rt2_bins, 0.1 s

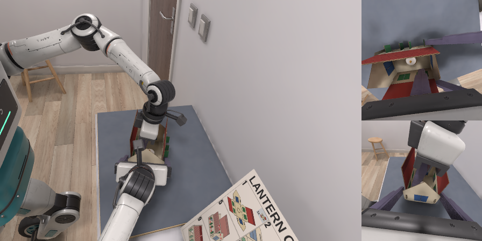R 485 -4 81, 19 75 -64, 97 -24 0, 121. L 469 40 79, -21 5 -98, -25 -97 0, 0. Camera 412 -449 679, 26 70 -67, 96 -24 13

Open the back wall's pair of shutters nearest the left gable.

0 128 128 128 128 128 128 26 128 128 128 128 128 128 255
